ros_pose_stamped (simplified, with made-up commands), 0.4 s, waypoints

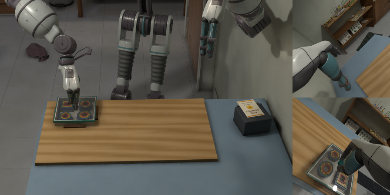R 634 -110 851, 1 1 -100, 92 39 1, 7, tips 22 39 153, 24 76 155, 9 55 79. L 712 441 1280, 0 0 -100, -100 0 0, 119, tips 21 13 152, 30 -130 154, 6 -130 154. Base. Camera 2160 613 2077, -79 -21 -58, -27 96 1
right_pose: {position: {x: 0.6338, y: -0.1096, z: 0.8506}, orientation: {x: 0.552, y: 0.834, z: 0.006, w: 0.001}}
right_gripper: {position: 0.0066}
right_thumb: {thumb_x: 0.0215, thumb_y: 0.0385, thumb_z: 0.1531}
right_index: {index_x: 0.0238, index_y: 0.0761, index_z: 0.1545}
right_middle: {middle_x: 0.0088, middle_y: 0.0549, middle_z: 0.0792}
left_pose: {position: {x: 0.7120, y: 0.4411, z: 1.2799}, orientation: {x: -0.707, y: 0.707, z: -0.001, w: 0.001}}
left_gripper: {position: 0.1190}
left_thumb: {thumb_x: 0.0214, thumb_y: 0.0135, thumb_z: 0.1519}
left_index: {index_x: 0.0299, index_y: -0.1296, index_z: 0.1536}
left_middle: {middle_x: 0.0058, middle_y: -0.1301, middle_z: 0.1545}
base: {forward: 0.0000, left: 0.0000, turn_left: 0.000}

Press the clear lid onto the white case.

right_pose: {position: {x: 0.6338, y: -0.1106, z: 0.8331}, orientation: {x: 0.552, y: 0.834, z: 0.006, w: 0.001}}
right_gripper: {position: 0.0000}
right_thumb: {thumb_x: 0.0236, thumb_y: 0.0562, thumb_z: 0.1480}
right_index: {index_x: 0.0265, index_y: 0.0603, index_z: 0.1497}
right_middle: {middle_x: 0.0088, middle_y: 0.0549, middle_z: 0.0791}
left_pose: {position: {x: 0.7141, y: 0.4410, z: 1.2792}, orientation: {x: -0.707, y: 0.707, z: -0.001, w: 0.000}}
base: {forward: 0.0001, left: 0.0001, turn_left: 0.000}
